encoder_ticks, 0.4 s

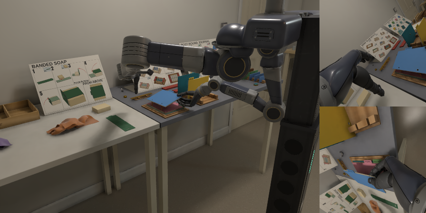R joints 7 -6 -17 110 -6 -52 167, 522 -144 82, 96 28 -2, 5 -25 -97, 0, tips 15 40 125, 20 54 126, 5 54 125, -12 53 121, -28 51 110. L joints 35 96 -117 71 16 22 79, 644 61 193, 30 -44 -85, -48 70 -53, 96, tips 15 12 123, 21 -106 124, 4 -106 125, -13 -107 122, -28 -104 102. Torso joints 633. Base. Camera -256 995 583, 58 -72 -38, -78 -62 -2
2128,1983,1850,3303,1980,1460,3947,0,15,40,125,20,54,126,5,54,125,-12,53,121,-28,51,110,2451,3137,718,2858,2234,2303,2953,96,15,12,123,21,-106,124,4,-106,125,-13,-107,122,-28,-104,102,633,0,0,2048

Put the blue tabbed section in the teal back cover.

2121,1989,1842,3285,1945,1448,3957,0,17,65,114,20,40,119,5,50,123,-12,52,121,-28,51,110,2451,3137,718,2857,2234,2303,2953,96,15,12,123,21,-106,124,4,-106,125,-13,-107,122,-28,-104,102,633,0,0,2048
